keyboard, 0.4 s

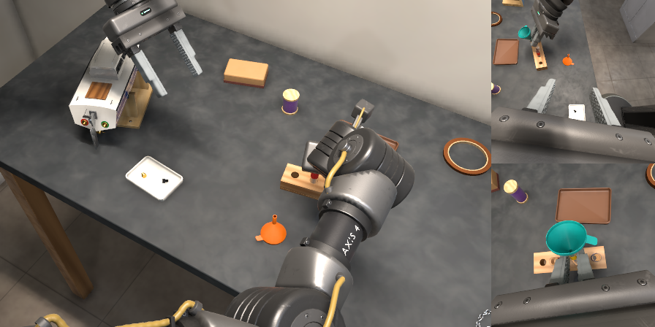R 161 726 566, 14 83 54, 97 0 -25, 13. L -105 555 607, 48 71 -51, -73 0 -68, 59. Camera 799, 0 78 62, 100 0 0

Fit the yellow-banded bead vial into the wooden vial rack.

R> d1 f5 w2 x4
